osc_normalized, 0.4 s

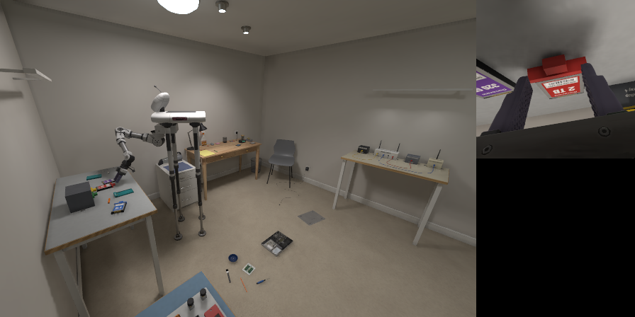R 559 355 44, 51 35 -79, -56 83 0, 55. Base. Camera -227 1995 784, -18 -92 -33, -98 19 2

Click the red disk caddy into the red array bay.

[0.091, 0.063, -0.137, 0.000, 0.000, 0.000, 0.00, 0.000, 0.000, 0.000]
